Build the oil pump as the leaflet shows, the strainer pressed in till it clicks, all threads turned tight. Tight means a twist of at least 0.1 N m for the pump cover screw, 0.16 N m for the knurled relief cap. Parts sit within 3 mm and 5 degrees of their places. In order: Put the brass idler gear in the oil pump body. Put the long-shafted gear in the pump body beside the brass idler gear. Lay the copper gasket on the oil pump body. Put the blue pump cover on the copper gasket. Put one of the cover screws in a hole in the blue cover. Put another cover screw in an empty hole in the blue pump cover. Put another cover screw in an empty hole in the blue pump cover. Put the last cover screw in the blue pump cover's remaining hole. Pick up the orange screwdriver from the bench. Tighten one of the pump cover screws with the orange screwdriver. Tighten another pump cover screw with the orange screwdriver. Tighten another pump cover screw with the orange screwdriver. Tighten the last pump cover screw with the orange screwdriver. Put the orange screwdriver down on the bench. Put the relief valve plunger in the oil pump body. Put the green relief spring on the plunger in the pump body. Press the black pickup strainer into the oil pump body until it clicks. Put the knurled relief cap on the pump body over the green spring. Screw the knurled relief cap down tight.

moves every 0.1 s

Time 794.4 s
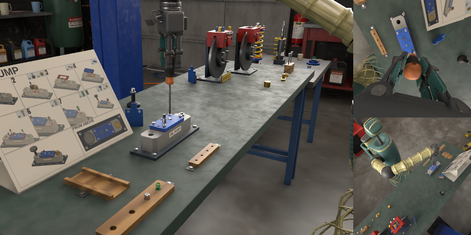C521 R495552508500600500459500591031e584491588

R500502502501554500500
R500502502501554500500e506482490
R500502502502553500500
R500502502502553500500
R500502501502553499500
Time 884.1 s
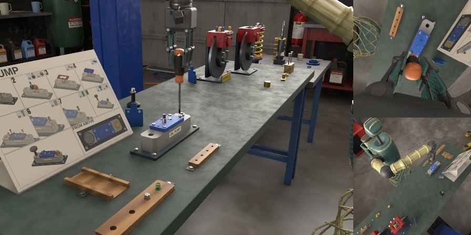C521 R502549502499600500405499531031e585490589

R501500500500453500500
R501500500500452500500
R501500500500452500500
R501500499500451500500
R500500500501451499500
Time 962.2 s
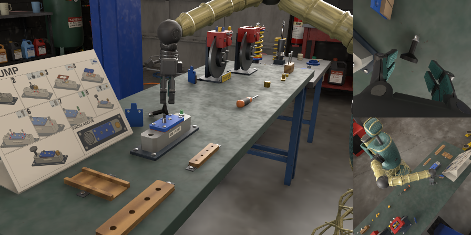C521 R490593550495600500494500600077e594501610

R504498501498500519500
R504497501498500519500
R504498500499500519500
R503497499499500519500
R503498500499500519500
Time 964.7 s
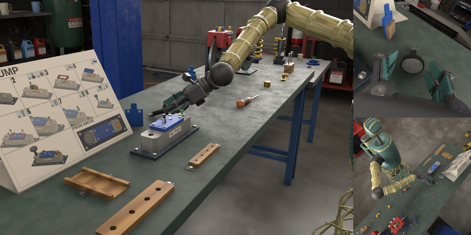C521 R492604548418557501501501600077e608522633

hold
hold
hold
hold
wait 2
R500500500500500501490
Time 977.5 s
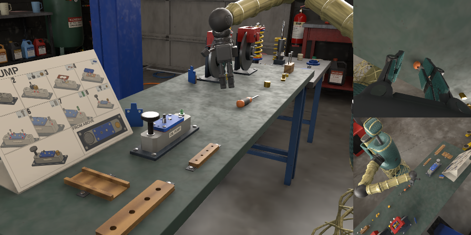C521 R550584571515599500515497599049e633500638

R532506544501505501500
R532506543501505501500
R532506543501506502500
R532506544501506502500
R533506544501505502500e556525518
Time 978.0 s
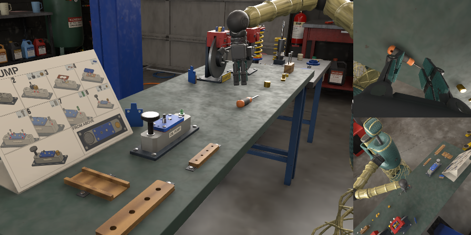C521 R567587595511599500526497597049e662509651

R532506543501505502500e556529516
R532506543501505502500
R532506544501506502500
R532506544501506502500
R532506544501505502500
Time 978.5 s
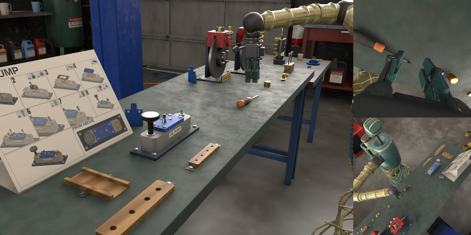C521 R584591619506600499536499593049e692526657

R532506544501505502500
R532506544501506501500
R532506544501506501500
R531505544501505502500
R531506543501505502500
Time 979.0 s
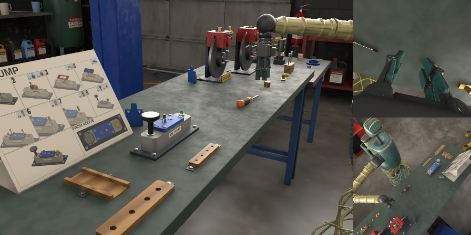C521 R600594640502600499544500590049e717547655

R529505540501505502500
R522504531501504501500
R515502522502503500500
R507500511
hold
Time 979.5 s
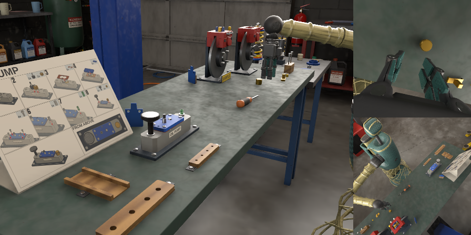C521 R610597655500600500550500587049e728560652

R499498499
R499498499500500500500
R499499500
R495499506
R491499513
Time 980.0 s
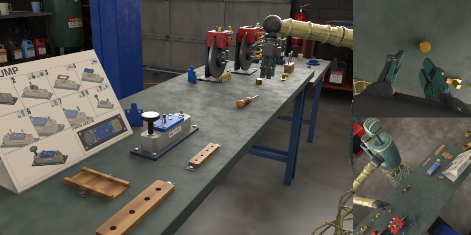C521 R609596657500600500550500587049e728559652

R487499519
R485499521
R487499517
R490499512
R495499505
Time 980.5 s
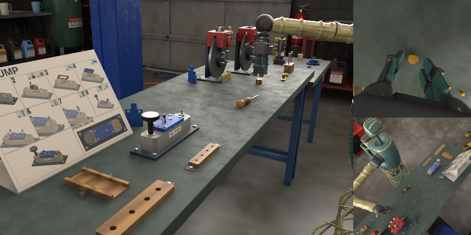C521 R603596665500600499550500587049e722552654

hold
R500499499
hold
hold
hold
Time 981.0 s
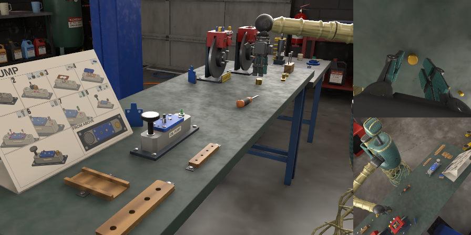C521 R602596666500600500550500587049e721552654

R500508500
R499516500
R499518500
R499515500
R500509499
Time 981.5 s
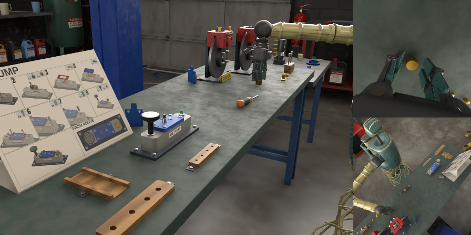C521 R602603666500600500550500587049e721553654

hold
hold
R500499499501501500469
hold
R500499499500500500500
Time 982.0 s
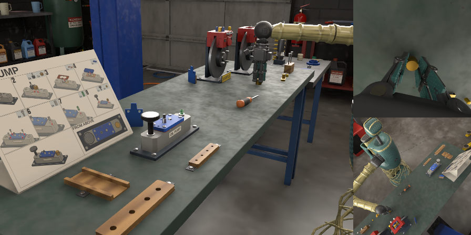C521 R602604666500600500551500586027e722553654

hold
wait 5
R499498499
hold
R500499499
hold
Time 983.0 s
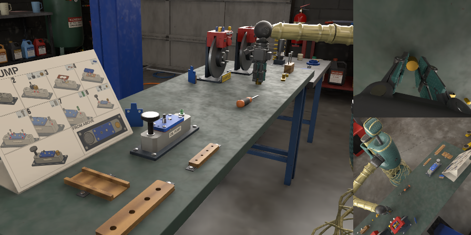C521 R602603666500600500550500586027e721553654

R500498499
R499490498
R498483497
R495481492500499500500
R491483485500497500500
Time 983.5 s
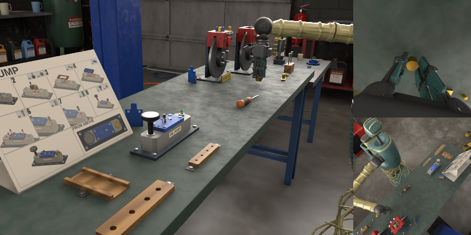C521 R601599665500600500550500586027e720551655

R484488475500493500500
R478492466500489500500
R473494459500486500500
R472494456500485500500
R471494455500484501500e471478504
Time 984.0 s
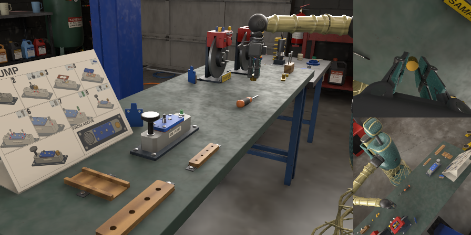C521 R589594647500600501531499595027e709539657

R471494455500484501500
R471495456499484500500
R471495457499484500500
R471495457499484501500
R471494455499484501500
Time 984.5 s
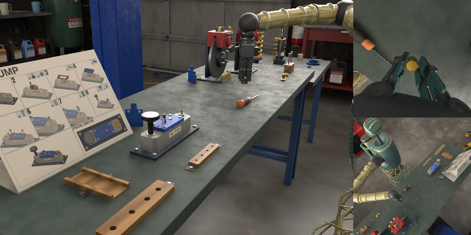C521 R574591623500600501502499600027e689525657

R471494455500484500500
R471494455500485500500
R470494456499485501500
R471494455499484501500e456483490
R471494455500484501500
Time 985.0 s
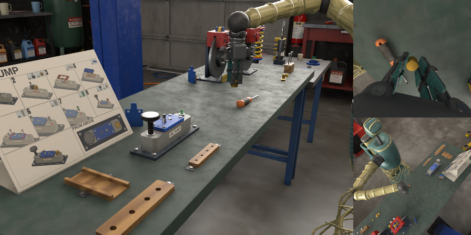C521 R559589599500600501473499596027e665512652

R470494456500484500500
R470494456499484500500
R470495456499484501500
R471495456500484501500
R471494456500484501500e455492479
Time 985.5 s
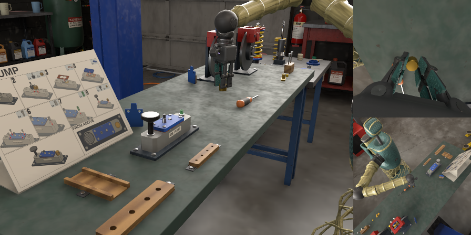C521 R545586578500600500448500586027e640503643

R470494455500485500500e455494478
R471495455499485500500
R471494456499484501500
R471495456500484501500
R471495456500484501500
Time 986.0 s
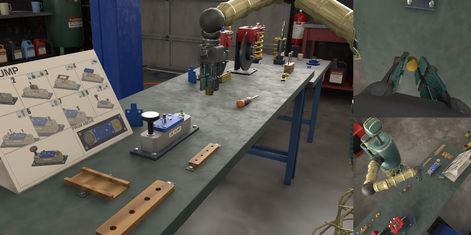C521 R528583551500600501423499564027e616500629

R471495456500485500500
R471494456500485500500
R471494456500484501500
R472495457499484501500
R473496459499485501500
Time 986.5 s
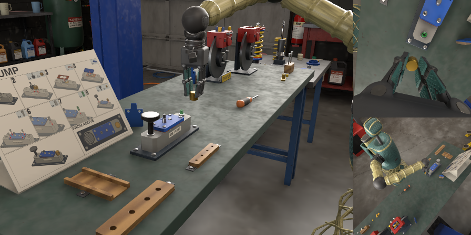C521 R514581530500600501409500542027e596500611

R477498466500488501500
R483501473500492501500
R488505482500495501500
R492509488500497500500
R496507494
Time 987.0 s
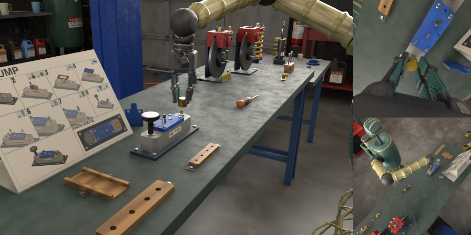C521 R504582514500600500403500526027e585502600

R499503498
hold
hold
hold
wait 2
R501500500
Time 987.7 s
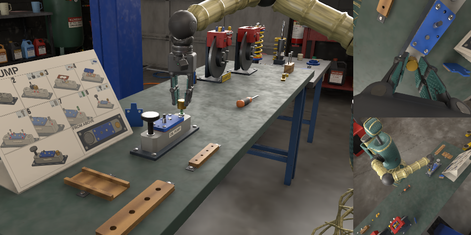C521 R504583514500600500403500526027e584503600

hold
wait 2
R500505501
R500510502
R500512502
R499510500
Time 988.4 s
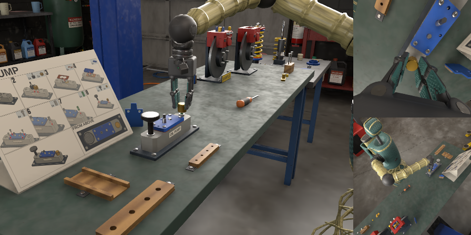C521 R504587514500600500403500526027e584504601

R500507500
R500505500
R500503500
hold
hold
hold
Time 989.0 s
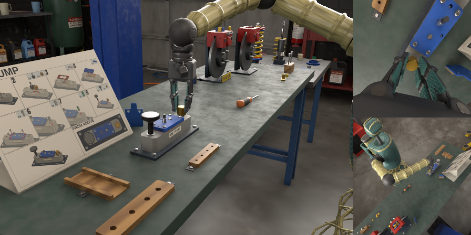C521 R504589514500600500403499525027e583505601

R501503501500504500500
R501503501500523500500
R501503501500543500500
R501502501500553500500
R501502501500555499500
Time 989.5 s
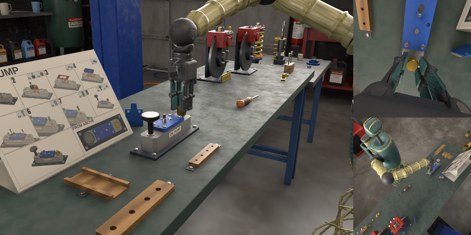C521 R504589514499600500429499570027e585500598

R501502501500555499500
R501502501500556500500
R501502501499556500500
R500502501499555500500
R500502501499555499500
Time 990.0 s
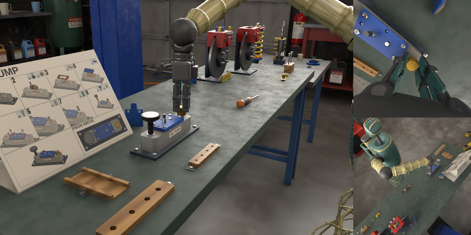C521 R504589514499600500523500597027e587489591

R500501501500556499500
R500501501500556500500
R500501501500555500500
R500501501500555500500
R500501501500555500500
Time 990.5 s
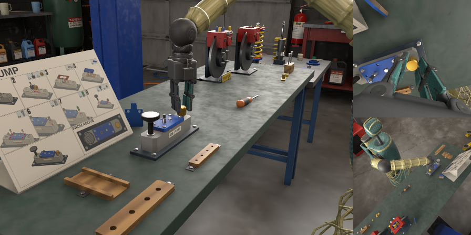C521 R504589514500600499591500541027e589477580

R500500501500556500500
R499500501500552500512
R499500501501533500500
hold
R500500500500502500500
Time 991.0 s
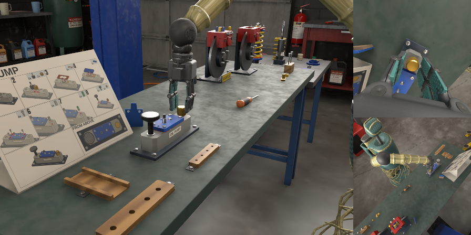C521 R504589514499600500593501463039e591469569

R500500500500497500500
R500500500500477500500
R501500499501457500500
R501501500500448500500
R500501500500445500500
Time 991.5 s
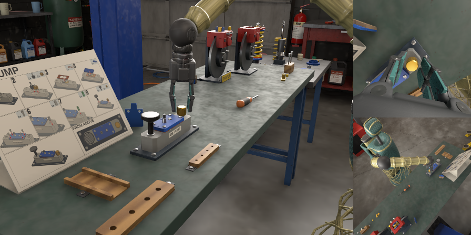C521 R504589514500600500599500515039e589475578

R500500500500445500500
R500500500501446500500
R500501499501446500500
R500501499500446500500
R501501500500445500500
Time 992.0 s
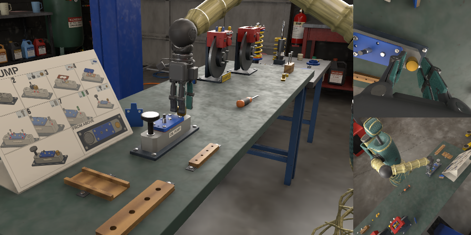C521 R504589514500600500540500592039e586489590

R501500500500445500500
R500500499500446500500
R500500499500446500500
R500501500500445500500
R500500500500445500500
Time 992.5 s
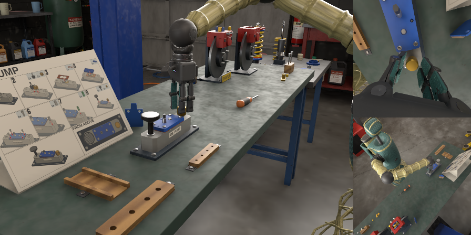C521 R504589514499600500451500587039e584500598

R500500500501446500500
R500500499501446500500
R501501499500447500500
R501501500500448500500
R500500500500448500500
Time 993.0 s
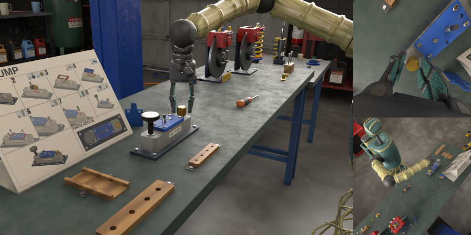C521 R504589515499600500400499496039e583510603

R500500499500448500500
R500500499500448500500
R500500500500448500500
R500500500500448500500
R500500499500448500500
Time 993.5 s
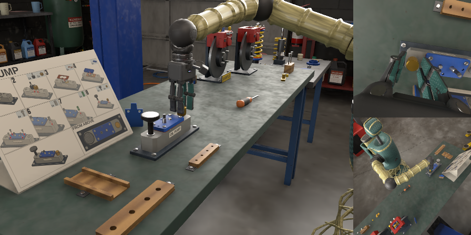C521 R504589515500600500446500416039e582517605

R501500499501448500500
R500500499500448501500
R500500500500448500500
R500500500500448500500
R500500500500458500500
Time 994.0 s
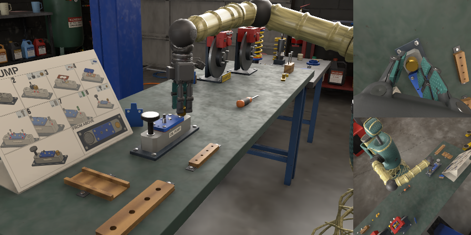C521 R504589514500600500539500408039e581523607

R501500500500478500500
hold
hold
R500500499500500500479
hold
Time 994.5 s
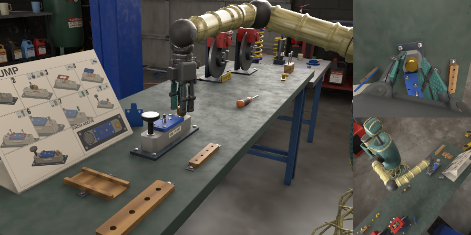C521 R504589514500600500556500417036e581525607

hold
hold
R500500499500503500500
R500500499500520500500
R500500499500539500500
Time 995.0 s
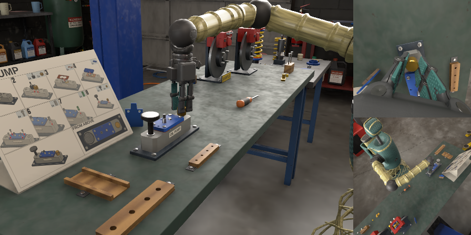C521 R504589515500600500546500411027e581524607

R500500499500549500500
R500500500500552500500e501490497
R500500500500552500500
R500500500500552500500
R500500500500552500500
